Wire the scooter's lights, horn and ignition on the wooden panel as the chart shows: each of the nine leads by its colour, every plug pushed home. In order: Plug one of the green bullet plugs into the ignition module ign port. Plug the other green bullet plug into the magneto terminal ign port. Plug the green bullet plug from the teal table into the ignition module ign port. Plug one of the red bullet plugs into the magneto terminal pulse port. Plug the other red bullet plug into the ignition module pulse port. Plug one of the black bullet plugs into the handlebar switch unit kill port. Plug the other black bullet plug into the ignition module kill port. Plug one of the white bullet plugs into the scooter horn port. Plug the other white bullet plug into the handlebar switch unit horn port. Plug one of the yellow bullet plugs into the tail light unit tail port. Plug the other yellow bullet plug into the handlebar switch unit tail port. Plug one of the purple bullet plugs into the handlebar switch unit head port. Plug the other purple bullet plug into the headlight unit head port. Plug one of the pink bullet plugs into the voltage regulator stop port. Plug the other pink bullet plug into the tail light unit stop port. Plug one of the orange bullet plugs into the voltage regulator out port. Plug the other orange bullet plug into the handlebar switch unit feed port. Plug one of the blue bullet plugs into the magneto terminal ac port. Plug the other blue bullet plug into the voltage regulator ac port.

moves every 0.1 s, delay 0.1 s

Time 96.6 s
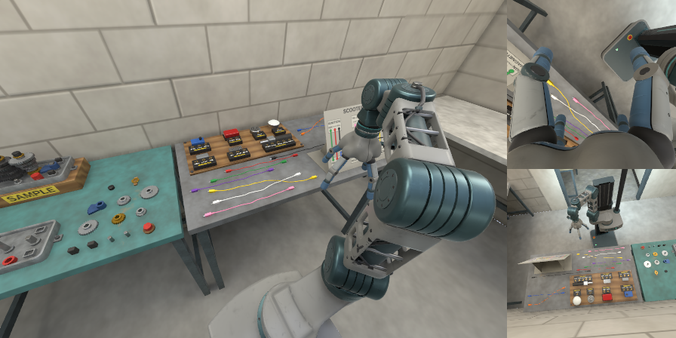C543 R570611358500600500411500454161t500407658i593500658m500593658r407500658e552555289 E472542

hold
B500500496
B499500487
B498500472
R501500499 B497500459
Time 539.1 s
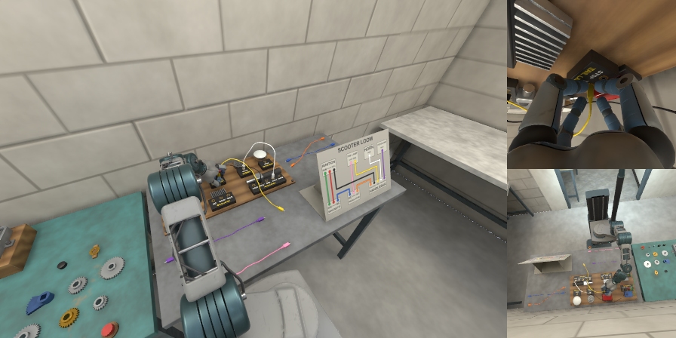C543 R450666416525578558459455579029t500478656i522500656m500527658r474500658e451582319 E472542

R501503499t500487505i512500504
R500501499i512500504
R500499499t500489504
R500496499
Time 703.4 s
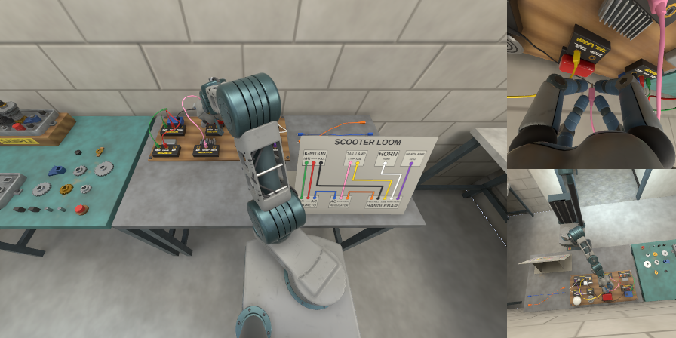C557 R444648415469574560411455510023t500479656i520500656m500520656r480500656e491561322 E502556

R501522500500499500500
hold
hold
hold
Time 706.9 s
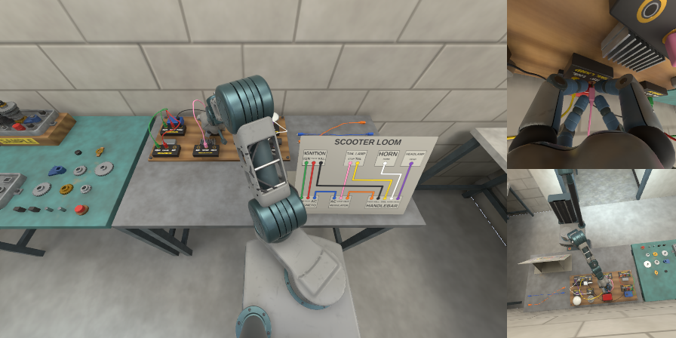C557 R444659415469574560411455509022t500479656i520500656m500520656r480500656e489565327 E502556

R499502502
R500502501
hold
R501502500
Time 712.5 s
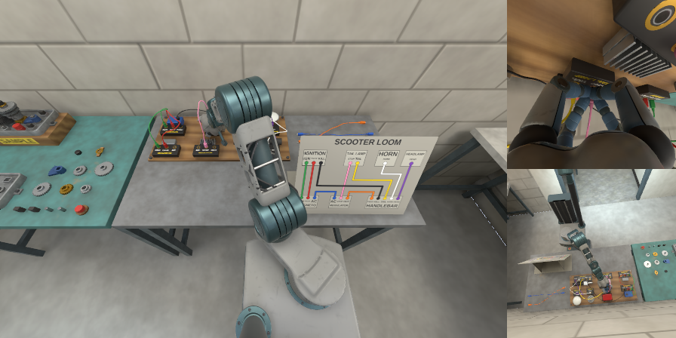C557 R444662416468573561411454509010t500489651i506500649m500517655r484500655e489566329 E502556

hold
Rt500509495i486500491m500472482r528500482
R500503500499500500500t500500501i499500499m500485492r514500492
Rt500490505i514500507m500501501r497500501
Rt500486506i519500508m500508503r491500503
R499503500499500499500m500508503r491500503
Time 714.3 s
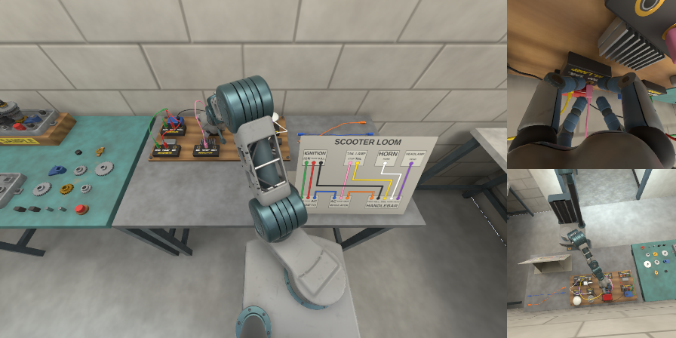C557 R442659416467574558412453509037t500470659i529500659m500526658r474500658e490565328 E502556

R503496505t500514499i486500499
Rt500511498i489500498m500494500r506500500
Rt500507498i491500498m500495500r505500500
Rm500495500r504500500
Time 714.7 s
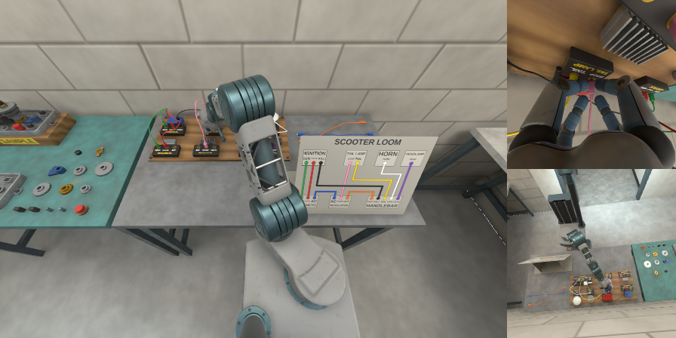C557 R443658417467574558412453510020t500482658i520500658m500520657r480500657e490565328 E502556

Rt500503499i495500498m500498499r502500499
Rt500506497i491500495m500492496r508500496
Rt500509496i486500493m500487493r513500493
Rt500509496i486500493m500487493r513500493
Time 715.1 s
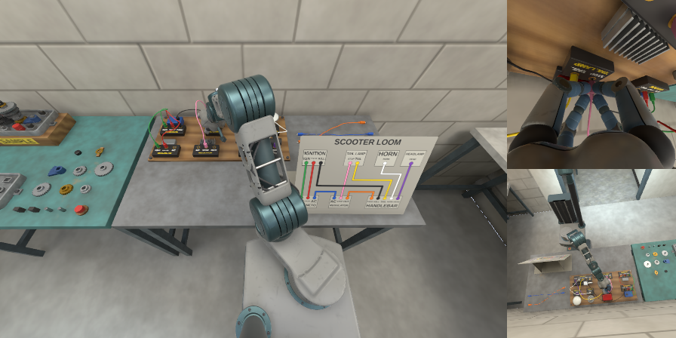C557 R443658417467574558412453510009t500487656i512500655m500515656r484500656e490565328 E502556

R500501500i489500495
Rt500503499i494500498m500493497r507500497
R499502500
R499503500i494500496m500492496r508500496
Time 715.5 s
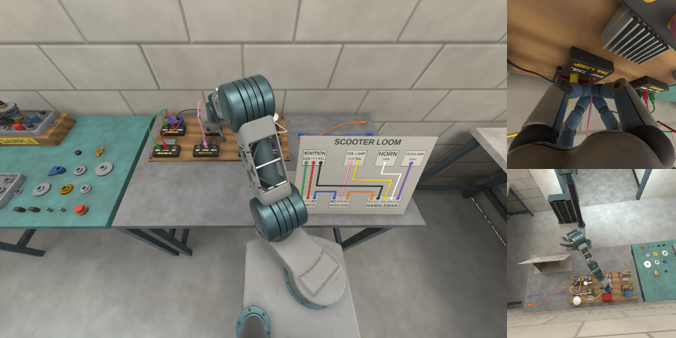C557 R443658417467574558412453510007t500489656i511500655m500515656r485500656e490565328 E502556

R499506500t500504498i493500496m500491496r509500496
R500508500
R500510500i494500497m500492496r508500496
R500512500t500503499i495500498
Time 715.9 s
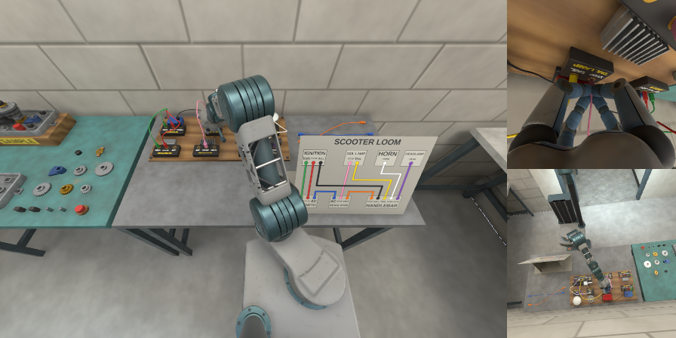C557 R442658417466573559413452510007t500489655i510500655m500515656r485500656e490566329 E502556

R500514500
R501514500t500501500i498500499m500495498r505500498
R500511500
Rt500499500i499500500m500496499r504500499
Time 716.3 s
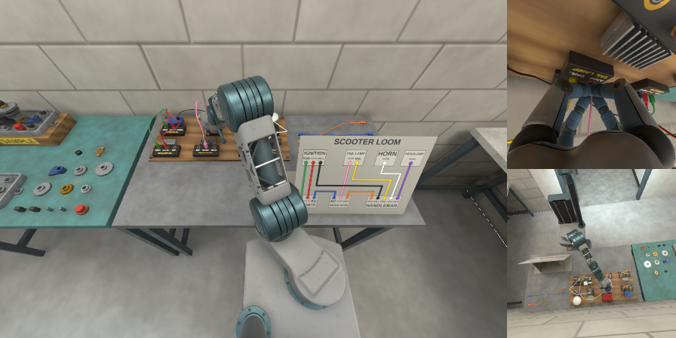C556 R442660418466573559413452509007t500489656i510500655m500515656r485500656e489566330 E502556

R500510500t500494501i505500501m500502500r498500500
Rt500488501i512500502m500508501r492500501
Rt500487501i514500502m500509501r491500501
Rt500491501m500507501r493500501
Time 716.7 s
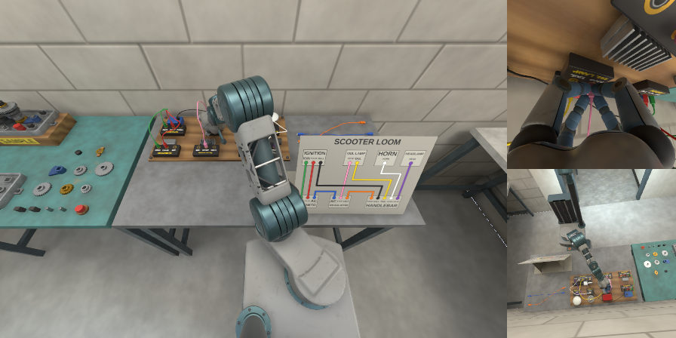C557 R443661417466574559413452510018t500483655i516500656m500521657r479500657e489566330 E502556

Rt500490503i511500503
Rt500490503i511500503m500502500r498500500
Rt500489504i512500504
R502505500t500488504i512500504
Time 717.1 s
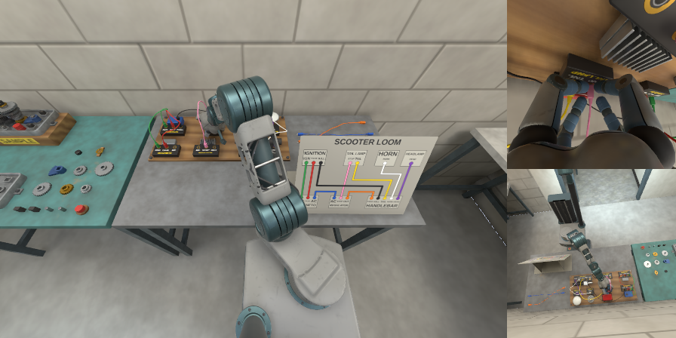C557 R442661417466573559413452510027t500480655i520500655m500526658r474500657e489567330 E502556

R502505500t500488504i512500504
R502504500t500488504i513500504
R503503500t500488504i513500504
R503502500t500488504i512500504
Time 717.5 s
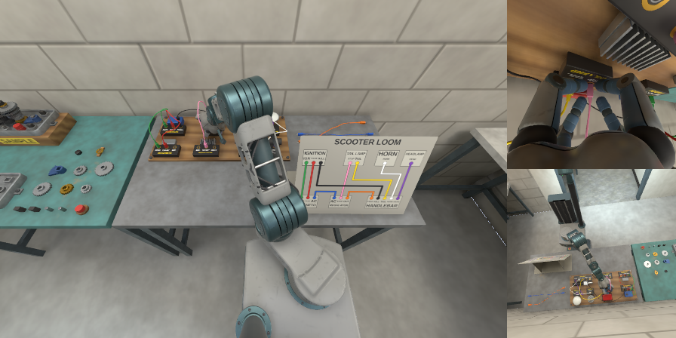C557 R442660417466573559413452510031t500476656i524500656m500526657r474500657e489566330 E502556

R503500501t500498501i501500501m500496499r504500499
R503497501t500505498i492500497m500490496r509500496
R503493501t500510496i485500494m500485494r515500494
R505487497t500500501i500500501m500503501r497500501
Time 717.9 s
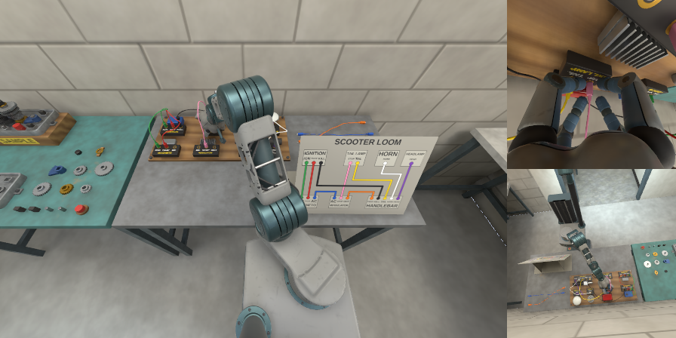C557 R442659417467574558413453510025t500477656i523500656m500520655r479500655e490565328 E502556

R508485488t500495502
R516482480t500494503
R526478474t500498501
R538473474i502500500
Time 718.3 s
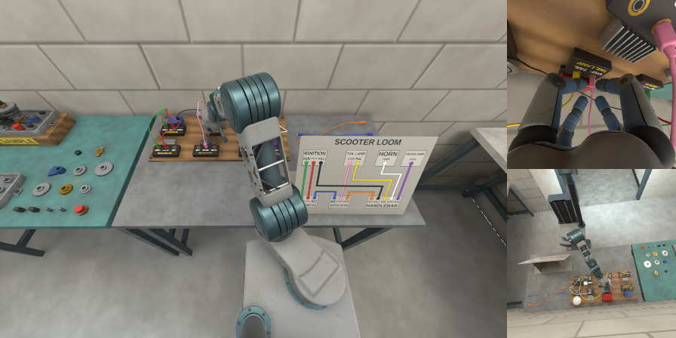C557 R448652411467574559413453510031t500474658i524500658m500524657r476500657e496558320 E502556

R549471478
R543477485
R523489493
hold
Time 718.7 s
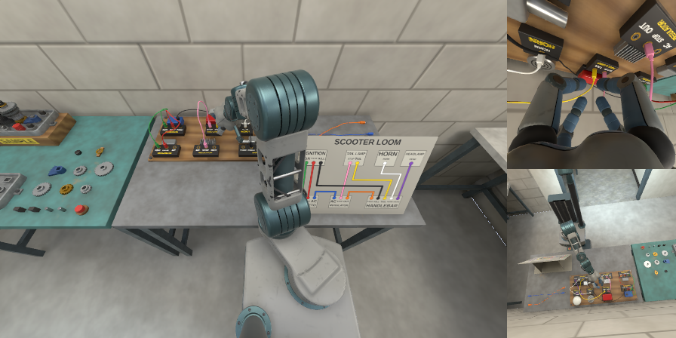C557 R464641403467574559413452510032t500475658i525500657m500525657r475500657e506552309 E502556

hold
hold
R503482500501502504500t500494499i506500500m500506500r494500500
R506465500501506508500
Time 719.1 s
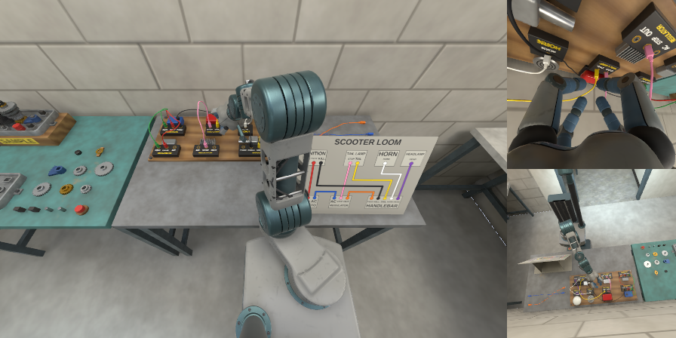C557 R465641403466574558413452510032t500474658i526500657m500525657r475500657e507552308 E502556

R515455499498511513500t500495500
R522454500494515516500
R531459501491517516500m500501500
R537465501490518515500e510499484
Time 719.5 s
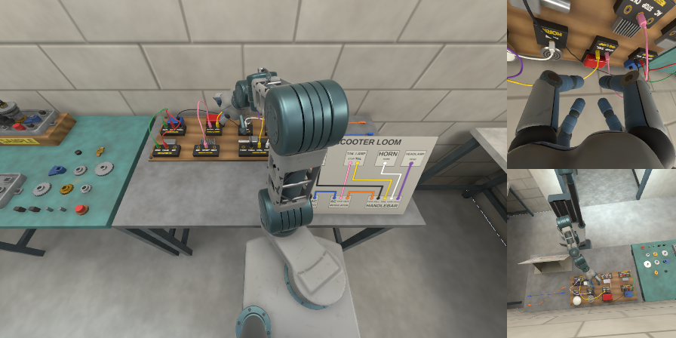C557 R472622403463570562427437527043t500468658i531500657m500531657r469500657e514550297 E502556

R542472501489519513500
R544479501488520512500
R548486502488520511500
R550491502487520510500
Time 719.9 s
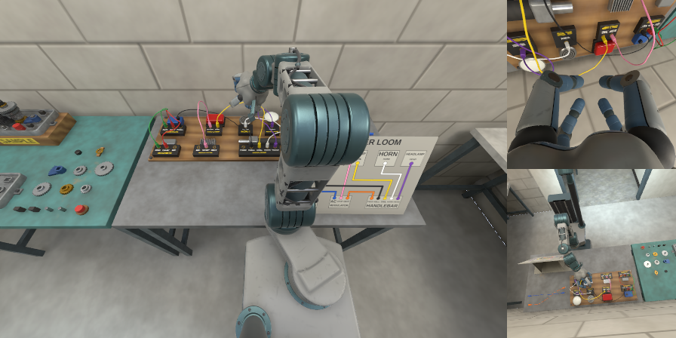C557 R490611403467573561451432555044t500468658i531500657m500531657r469500657e518550294 E502556

R549496501486520509500
R549501501486520509500
R548506502485519508500
R548510502484518508500
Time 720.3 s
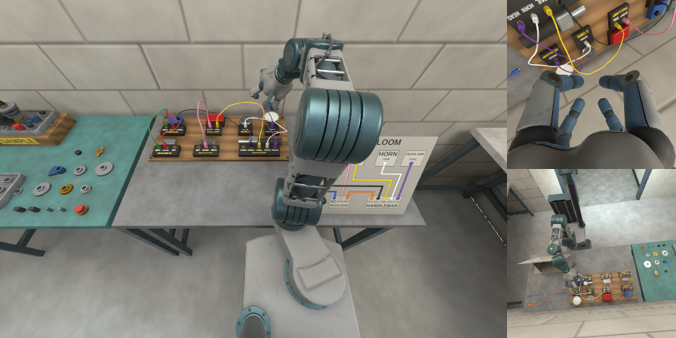C557 R510610403474580554480441578044t500468658i531500657m500531657r469500657e523550299 E502556

R546515502483518508500
R545519501483518507500
R543523502482517507500
R541526502482516507500
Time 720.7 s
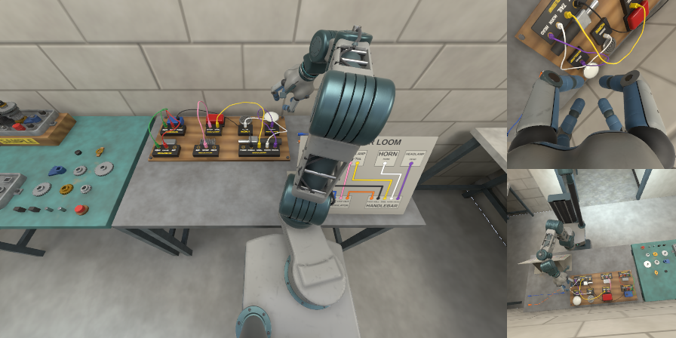C557 R530617403477589540508461592044t500468658i531500657m500531657r469500657e533551311 E502556

R539532502481514507500
R536536502480513507500
R532543502479512507500
R529550503478511507500
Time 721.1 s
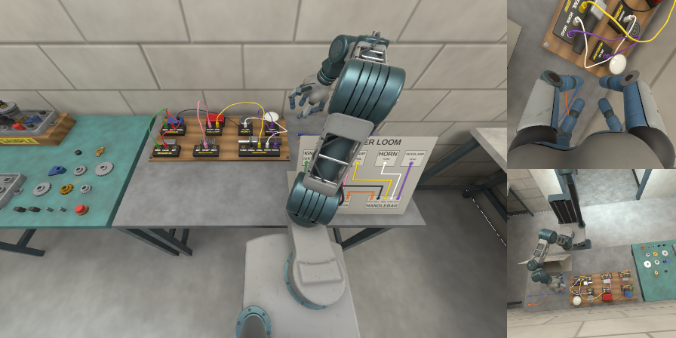C557 R546631403473595518530490595044t500468658i531500657m500531657r469500657e548558328 E502556

R523556502479509506500
R518558502481507505500
R509549501486504504500
R504536501492502503500
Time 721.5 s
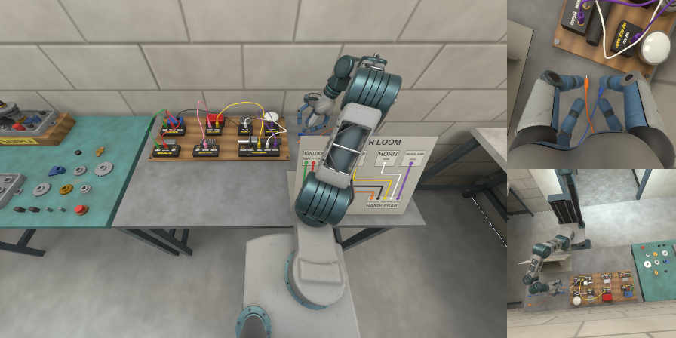C557 R554654403466594493541521589044t500468658i531500657m500531657r469500657e563575346 E502556

R501519500497501501500
hold
R500500500500500500500
hold
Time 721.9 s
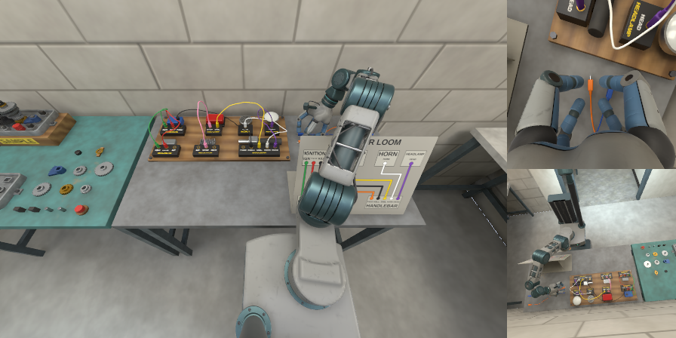C557 R555662403464593489542526587044t500468658i531500657m500531657r469500657e565578349 E502556

hold
R497506499t500505500i495500500m500495500r504500500
R495512497
R494514497t500505500i495500500m500495500r504500500
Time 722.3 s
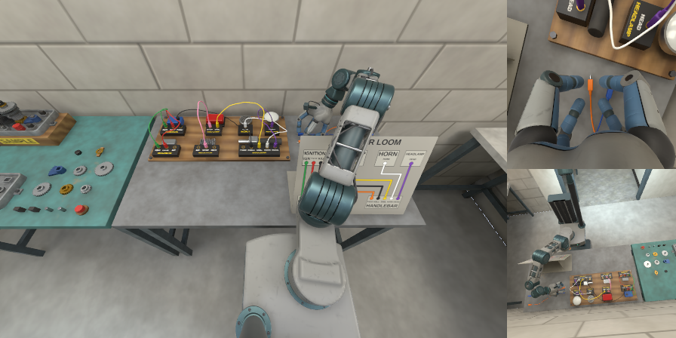C557 R554663402464593489542527587040t500471658i530500657m500529657r470500657e563578349 E502556

R495513497t500502499i498500499m500498499
R496511498t500504498i495500498m500495498r505500498
R499509499t500502499i498500499m500498499r501500499
R500505500t500502500i496500499m500496499r503500499
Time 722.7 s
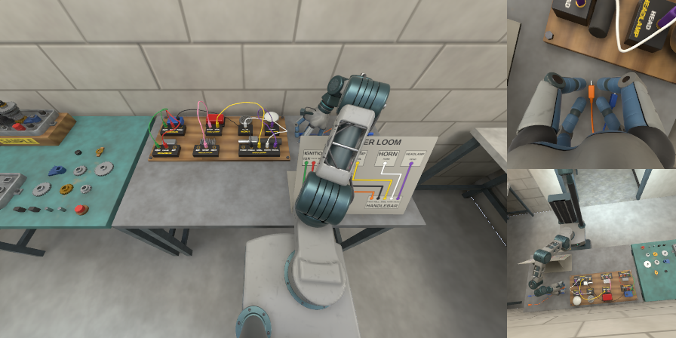C557 R552669401464593489542527587030t500476656i525500656m500524656r475500656e561578349 E502556

R500503500t500501500
hold
Rt500498501i503500502m500503502r498500502
hold
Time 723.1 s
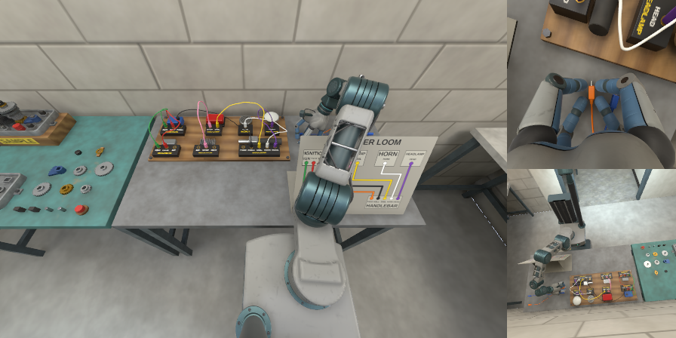C557 R553670401464593489542526587027t500476656i523500656m500522656r477500656e561578349 E502556

Rt500508501i493500502m500493502r508500502
Rt500502500i497500499m500498500r501500500
Rt500504499i494500498m500496499r503500499
Rt500501499i497500498m500497498r502500498
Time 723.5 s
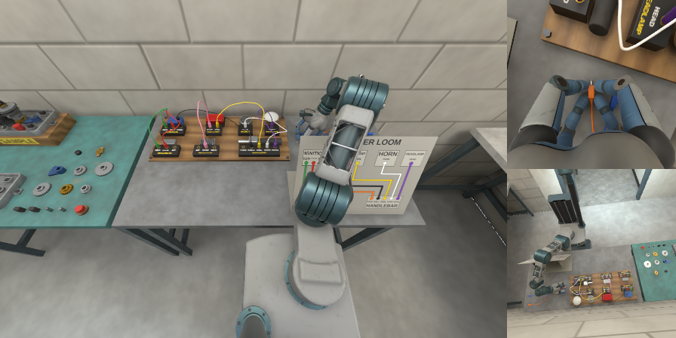C557 R553670401464593489542526587022t500479657i520500657m500520657r479500657e561578349 E502556

R500501500t500503499i496500499m500495499r504500499
Rm500496499
hold
Rt500501500
hold
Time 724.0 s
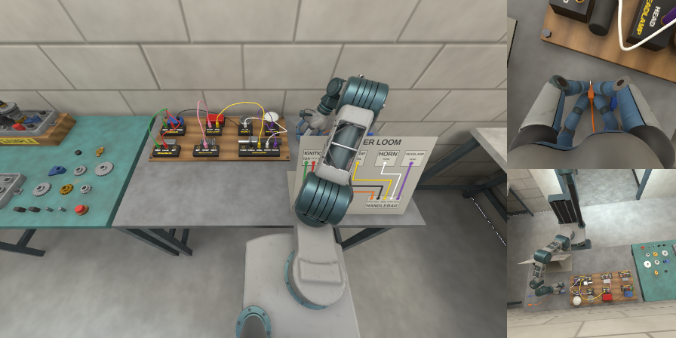C557 R553670401464593489542526587017t500483656i516500656m500519657r480500657e561578349 E502556

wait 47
R500501500
R500502500
hold
R499503500
R499504500
hold
hold
R499501500
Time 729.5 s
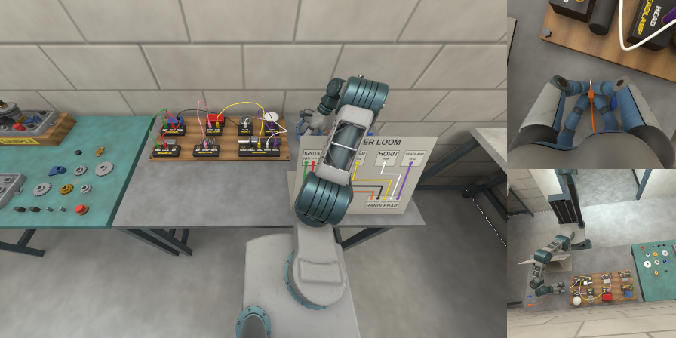C557 R553670401465593489542526587017t500483656i516500656m500518657r481500656e561578349 E502556

R500494500
R502486501
R504479501
R505476502
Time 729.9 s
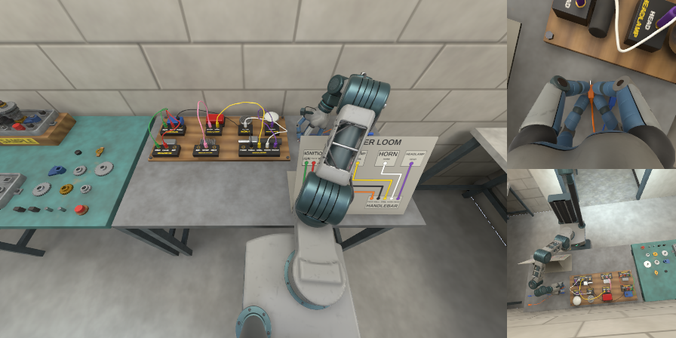C557 R553665402465593489542526587017t500483656i516500656m500519657r480500657e562577348 E502556

R504481501
R503491500
hold
hold
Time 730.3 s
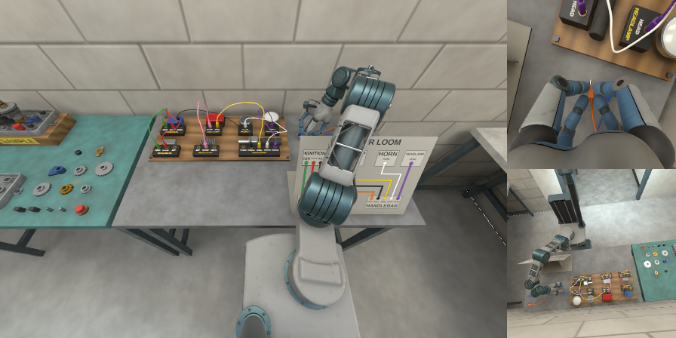C557 R554660402465593489542526587017t500483656i516500656m500519657r480500657e564577348 E502556

hold
hold
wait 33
R499497499
R494484495501500497500
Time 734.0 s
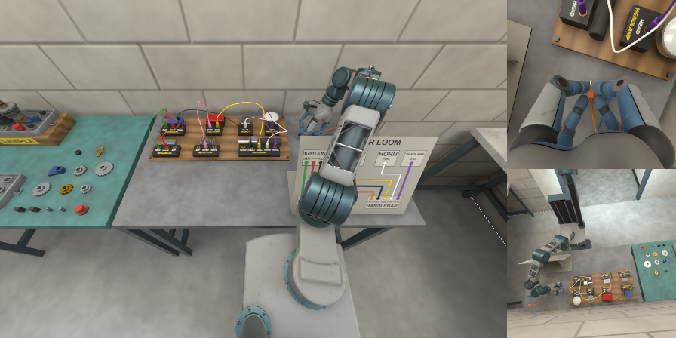C557 R554660402464593489542526587017t500483656i516500656m500519657r480500657e564577348 E502556

R487468491501499493500
R477455486502497488500
R470450483503495485500e442461463
R463452478503493484500
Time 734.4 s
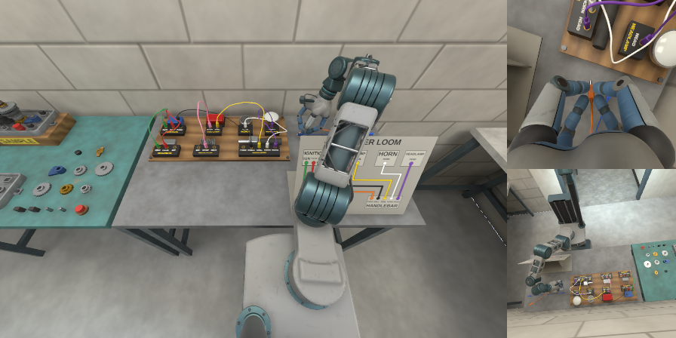C557 R548646398476597491542519589017t500483656i516500656m500519657r480500657e547563336 E502556

R458457475503493485500
R455464472503493486500
R453469468502493488500
R451475463502493489500
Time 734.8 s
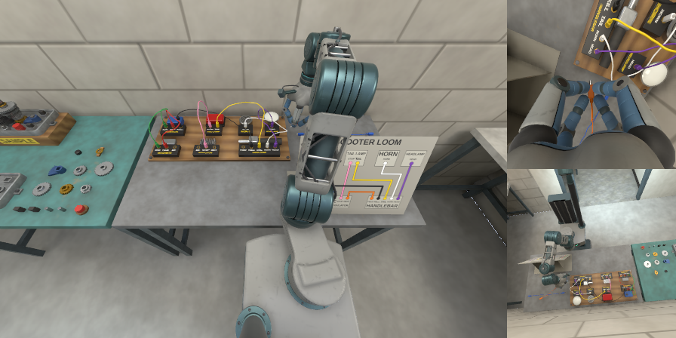C557 R531629387496600495536506593017t500483656i516500656m500519657r480500657e526552317 E502556

R453481460502493490500
R456486456502493492500
R458489453502492493500
R461492450503492495500
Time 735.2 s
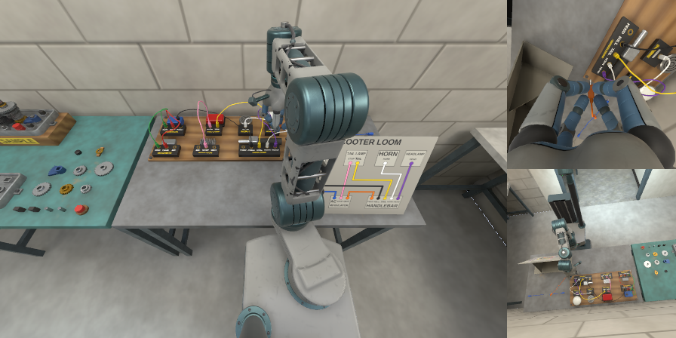C557 R513621370508600499527498596017t500483656i516500656m500519657r480500657e518550298 E502556

R462494448503493496500
R463495447503493497500
R462496448504492498500
R460495450504492499500
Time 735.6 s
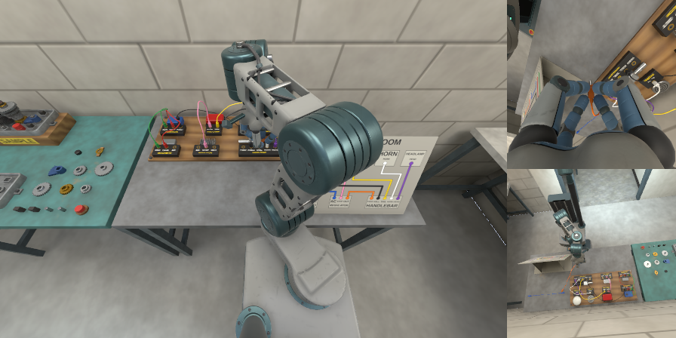C557 R497618349513599507516491598017t500483656i516500656m500519657r480500657e518551280 E502556

R458494452505493499500
R455493456505493499500
R451493460506492500500
R447493466507492500500
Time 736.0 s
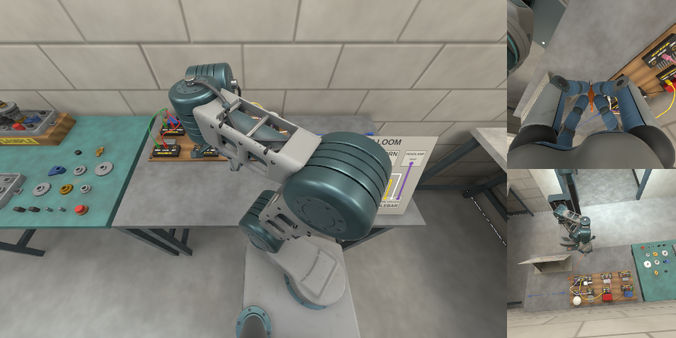C557 R479615330512598517505483598017t500483656i516500656m500519657r480500657e516552273 E502556

R444493472508492500500
R440495481509492500500
R440499491510492500500
R444506508512491499500
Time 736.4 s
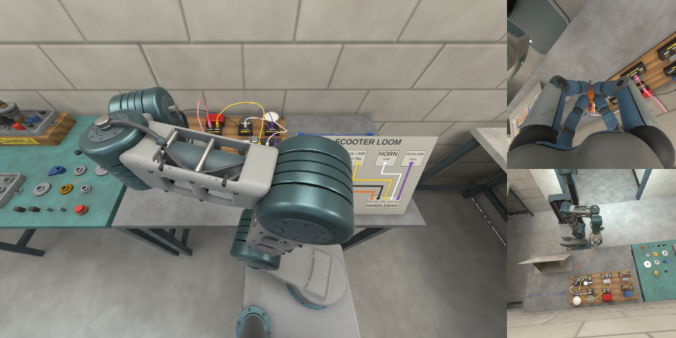C557 R455613320510595530493470595017t500483656i516500656m500519657r480500657e501550271 E502556

R450513524514490498500
R465521539514490497500
R482527549513490496500
R497531553511491495500
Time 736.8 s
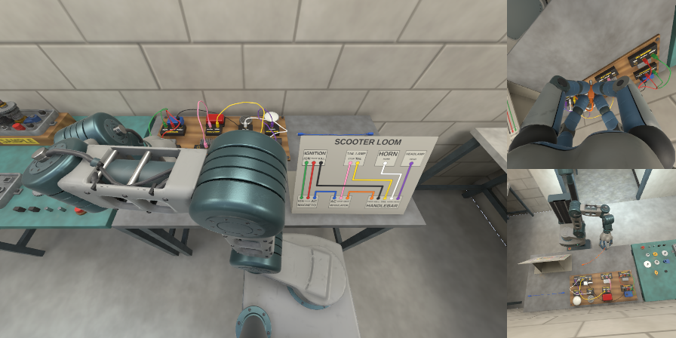C557 R437620332510587549479454586017t500483656i516500656m500519657r480500657e488550275 E502556

R505532554510493495500
R511533553509493494500
R515534553508493494500
R516534553507494493500
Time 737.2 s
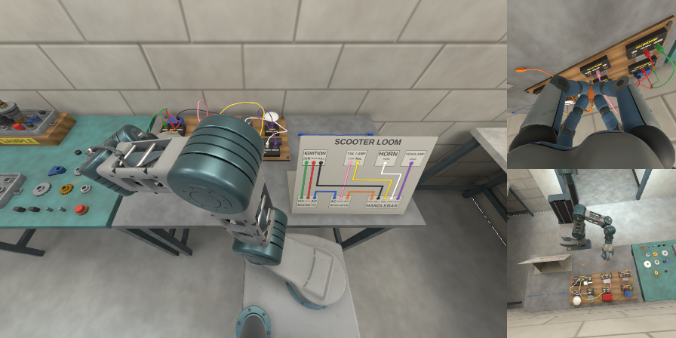C557 R439633354512578561466446576017t500483656i516500656m500519657r480500657e481552285 E502556

R517534552507494493500
R517533551506494493500
R518531548505495493500
R516526540503496494500
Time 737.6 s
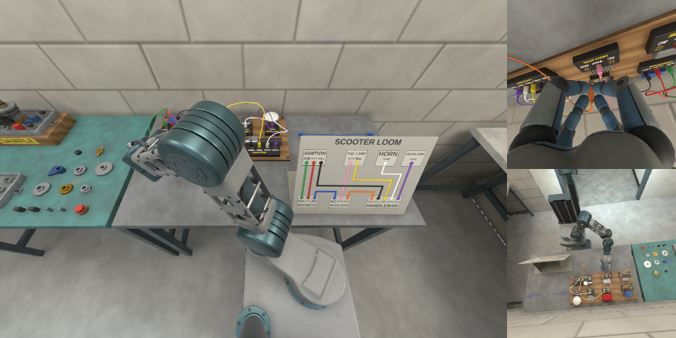C557 R445647376515571569454443568017t500483656i516500656m500519657r480500657e473558298 E502556

R513520529500498496500
R509510516
R505503507t500501500i499500500m500496499
R501500501500500500500
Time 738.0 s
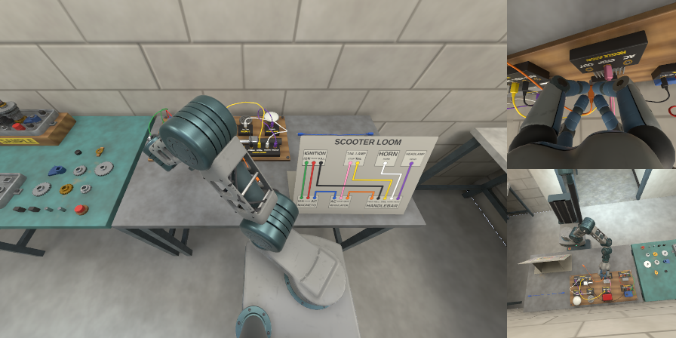C557 R449654386517569570449445567017t500483656i516500656m500519657r480500657e472561304 E502556

Rr504500499
Ri499500500m500496498
Rm500495498
Rt500501500r505500498
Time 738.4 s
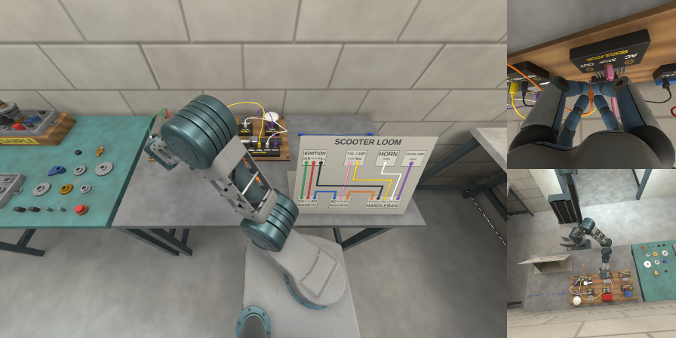C557 R449654386517569570449446567016t500484656i515500656m500518657r480500657e472561304 E502556

hold
hold
Ri499500500
hold
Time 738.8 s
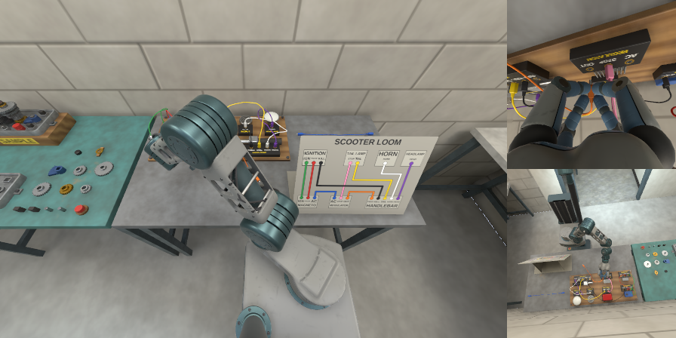C557 R449654386517569570449446567015t500485656i514500656m500518657r480500657e472561305 E502556

R500501500m500495498
R499507499
R499512498
R499512498r505500498
R500509500
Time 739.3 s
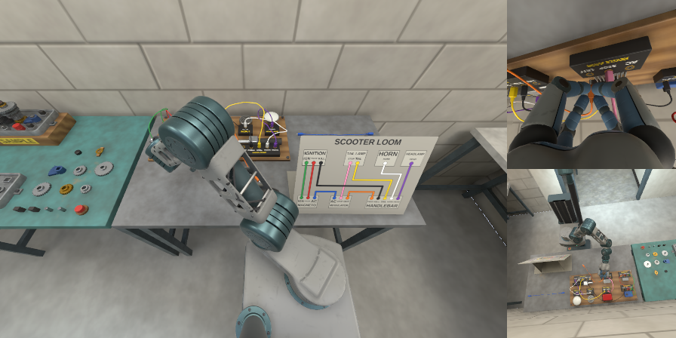C557 R449657385517569570449446567015t500485656i513500656m500518657r480500657e470563305 E502556

R501505502
R502503503
R501502502
R500502500
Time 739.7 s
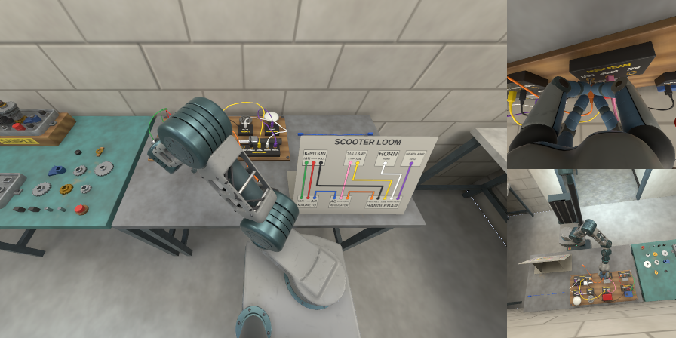C557 R449659386517569570449446567015t500485656i513500656m500518657r480500657e469564306 E502556

R499501497
R498500494
R498500493
R498501493
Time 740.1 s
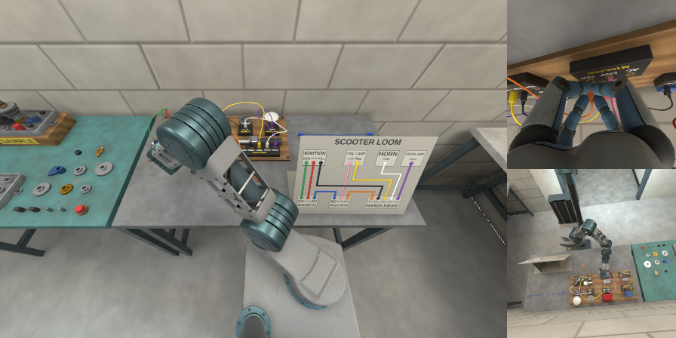C557 R449659384517569570449445567015t500485656i513500656m500518657r480500657e469563305 E502556

R499501494
R499501495
R499501497
hold
